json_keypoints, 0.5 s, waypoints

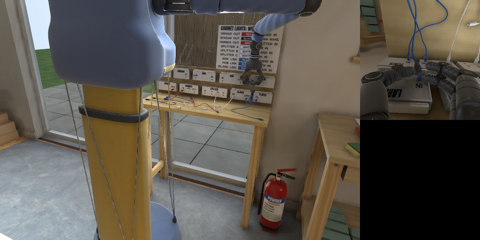R 715 -515 1008, 12 0 -99, 3 100 1, 20, tips 0 -22 159, 15 21 160, -15 21 160. Camera -963 -661 1377, 86 34 -37, 38 -93 1
{"arm": {"points": [700.8, -515.6, 1126.7, 714.9, -535.4, 1007.4, 716.0, -495.0, 1007.7], "thumb": [0.0, -22.2, 158.8], "index": [15.2, 20.8, 160.2], "middle": [-15.2, 20.5, 160.0]}}

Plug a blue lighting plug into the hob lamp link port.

{"arm": {"points": [662.5, -516.3, 1139.7, 671.7, -539.2, 1020.6, 681.0, -500.1, 1020.6], "thumb": [0.0, -22.1, 158.8], "index": [15.2, 20.7, 160.3], "middle": [-15.2, 20.1, 159.8]}}
